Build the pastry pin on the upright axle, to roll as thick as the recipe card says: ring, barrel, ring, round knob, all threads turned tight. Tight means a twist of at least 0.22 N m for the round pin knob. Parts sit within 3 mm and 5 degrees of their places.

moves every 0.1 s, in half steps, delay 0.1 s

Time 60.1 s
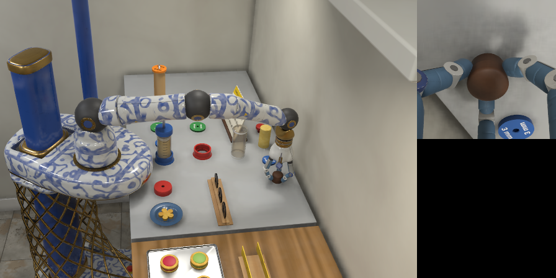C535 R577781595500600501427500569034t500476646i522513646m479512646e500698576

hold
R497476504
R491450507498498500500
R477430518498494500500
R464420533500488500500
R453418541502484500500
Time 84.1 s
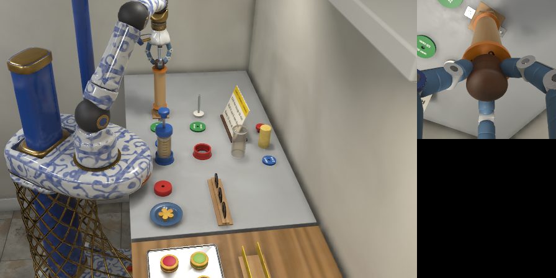C535 R460725699500600500493500600032t500477645i521512646m478513645e448645620

R500500500500606500500
R500500500500606500500
R500500500502606500500
R500500500502606500500
R500500500502606500500
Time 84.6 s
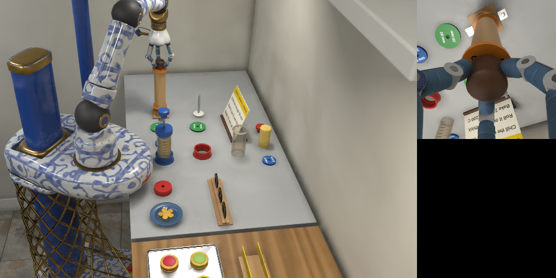C535 R461725699500600500581500559032t500477645i521512646m478513645e442644622

R500500500500606500500
R500500500500606500500
R500500500502606498500
R500500500502606498500
R500500500500606500500
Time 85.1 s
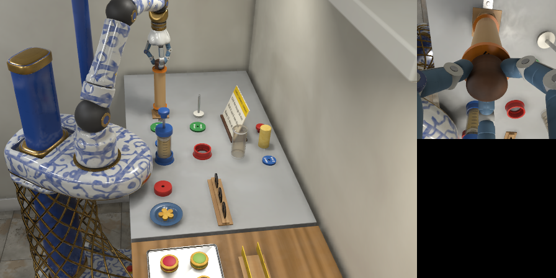C535 R460725699500600500593500464032t500477645i521512646m478512645e438644623

R500500500500606500500
R500500500500606498500
R500500500500608498500
R500500500500608500500
R500500500500598500500
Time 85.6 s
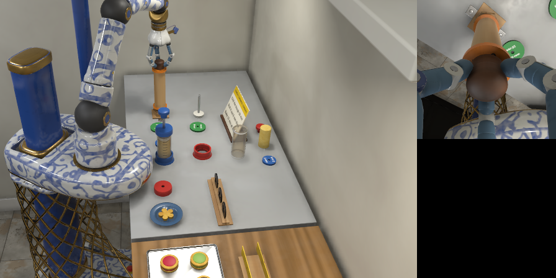C535 R460725699500600500519500402032t500477645i521512646m478512645e433644625

R500500500500560498500
R498500500500522498500
hold
hold
R500500500500496500500t500520491i472487484m526485485
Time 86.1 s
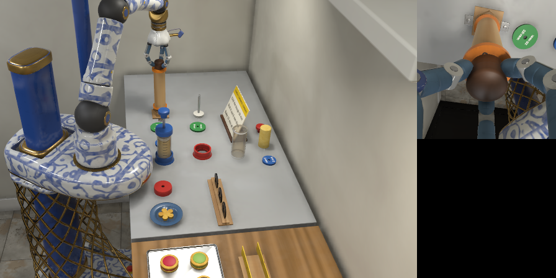C535 R460725699500600500481500402032t500477645i521512646m478512645e431643626

R500500498500490500500t500507497i490495496m510494496
R500500498500470498500t500499500i501500500m500500501
R500500500500444498500t500499500m500501500
R500500500498418500500t500499500i502500500m500501500
R500500500498400500500t500498500i502500500m499501500
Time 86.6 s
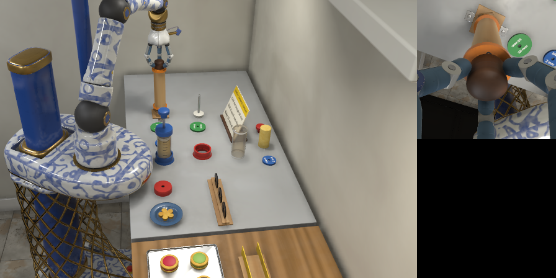C535 R460725699500600500513500401037t500474646i523514646m476513646e432643625

R500500500500394500500m499501500
R500500498500392500500m499501499
R500500500500392500500
R500498500500392502500i501501500
R500498500500392502500t500498501i502501500m499501501
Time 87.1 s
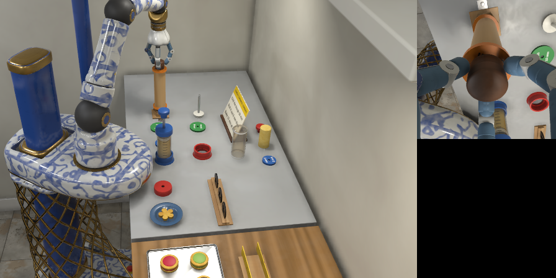C535 R460725699501600500591500458040t500473646i524514646m475514645e437643624

R500500500500392500500
R500500498500394500500t500497501m499501501
R500500498498394500500i501501500
R500500500500392500500m499500500
R500500500500392500500
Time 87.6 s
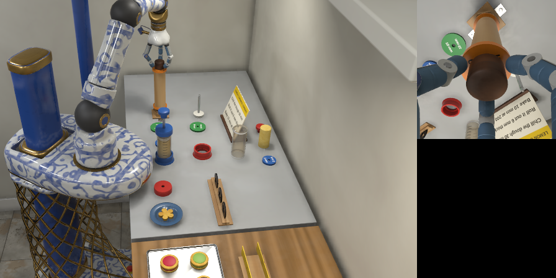C535 R460725699500600500584500555045t500470647i526515646m474515646e442644622

R500500500500392500500
R500500500500392500500
R500498500498392500500
R500498500498394500500
R500500500500394500500
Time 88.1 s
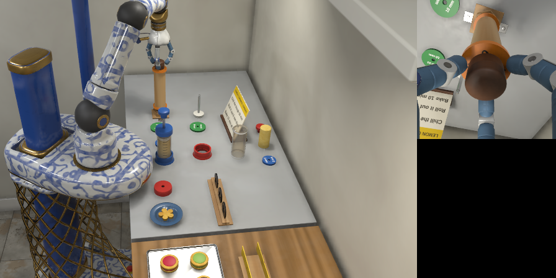C535 R460725699501600500496500600045t500470647i527516646m473515646e447645621

R502500498500392500500
R500500498500392500500
R500500500500392500500
R500500500498392500500
R500500500498392500500
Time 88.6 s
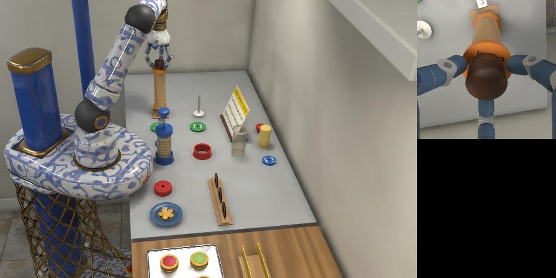C535 R460725699500600500413500549045t500470647i527516646m473515646e453647619

R500500500500392500500
R500500500500394500500
R500498500500394500500
R500500500500392500500
R500500498500392500500
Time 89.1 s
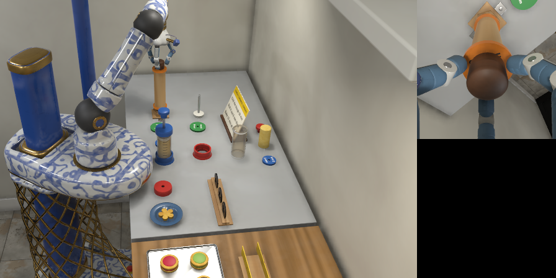C535 R460725699500600500413500451045t500470647i527516646m473515646e460651619

R498500498500394500500
R500500500500394500500
R500500500500400500500
R500500500500438500500
R500498500500478500500
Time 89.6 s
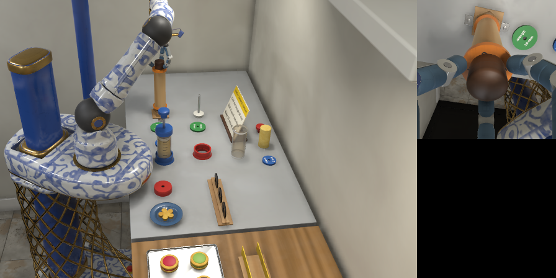C535 R460725699500600500489500401045t500470647i527516646m473515646e466656618

hold
R500500500
Rt500503500i498499500m502499500
R498500498500502500500t500505500i496498500m504498500
R498500498500504500500t500505500
R500500500500508500500t500504500i496498500m504498500
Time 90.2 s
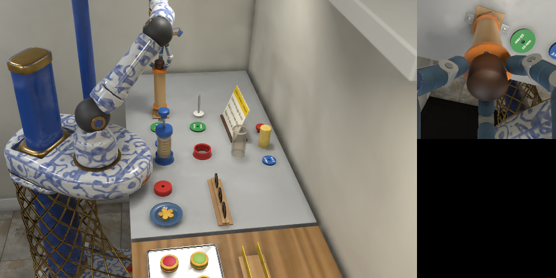C535 R460725699500600500493500400042t500472647i525515646m475514646e467656618

R500500500500516500500t500501500i500499500m501500500
R500500500500540500500t500511495i487492494m513492494
R498500500500566500500t500520490i475486486m524486486
R498498500500588500500t500524488i470484482m528483482
R500498500500600500500t500525487i468483480m529482481
